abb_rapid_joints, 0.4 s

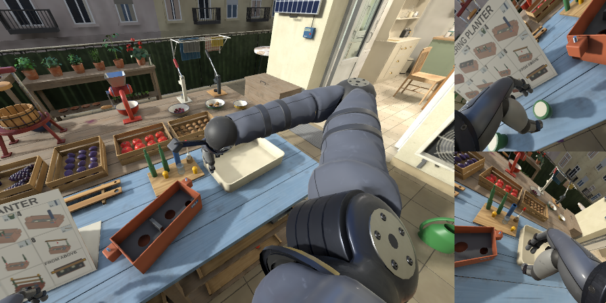R joints 122 73 -123 138 56 -85 97, 433 -315 276, 2 -1 -100, 87 -50 2, 30, tips 15 24 125, 23 69 125, 6 69 125, -10 40 66, -22 39 59. L joints 49 62 -75 117 35 -53 53, 491 227 89, 0 0 -100, -97 25 0, 66, tips 15 -7 124, 24 -87 126, 6 -87 125, -10 -40 66, -21 -39 60. Torso joints 760. Base. Head -46 40. Camera 110 -62 680, 53 -55 -65, -72 -69 0
T_ROB_R: MoveAbsJ [122.2,73.1,-123.0,138.3,56.3,-85.3,96.6], vmax, fine, tool0;
T_ROB_R: g_MoveTo 30.1;
T_ROB_R: Set_thumb [14.7,24.1,124.7];
T_ROB_R: Set_index [23.3,69.1,125.3];
T_ROB_R: Set_middle [6.1,69.4,125.1];
T_ROB_R: Set_ring [-10.2,40.4,66.1];
T_ROB_R: Set_little [-21.7,39.3,59.2];
T_ROB_L: MoveAbsJ [49.2,61.7,-75.1,116.6,34.6,-53.3,52.6], vmax, fine, tool0;
T_ROB_L: g_MoveTo 65.5;
T_ROB_L: Set_thumb [15.2,-6.6,124.3];
T_ROB_L: Set_index [23.7,-87.0,125.6];
T_ROB_L: Set_middle [6.0,-87.3,125.3];
T_ROB_L: Set_ring [-9.9,-40.3,66.1];
T_ROB_L: Set_little [-21.3,-39.3,59.6];
Set_torso [759.5];
Set_base [0.0,0.0,0.0];
Set_head [-46.0,40.5];

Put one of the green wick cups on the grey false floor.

T_ROB_R: MoveAbsJ [130.3,98.1,-115.2,135.3,67.7,-81.0,51.4], vmax, fine, tool0;
T_ROB_R: g_MoveTo 30.7;
T_ROB_R: Set_thumb [14.7,24.2,124.8];
T_ROB_R: Set_index [23.3,69.2,125.3];
T_ROB_R: Set_ring [-10.3,40.2,65.6];
T_ROB_R: Set_little [-20.7,39.3,58.4];
T_ROB_L: MoveAbsJ [47.9,61.0,-75.4,115.2,32.9,-51.8,52.6], vmax, fine, tool0;
T_ROB_L: g_MoveTo 65.8;
T_ROB_L: Set_thumb [15.3,-6.3,124.3];
T_ROB_L: Set_index [23.6,-86.7,125.6];
T_ROB_L: Set_middle [6.0,-86.8,125.3];
T_ROB_L: Set_ring [-9.7,-40.4,66.5];
T_ROB_L: Set_little [-20.6,-39.3,59.6];
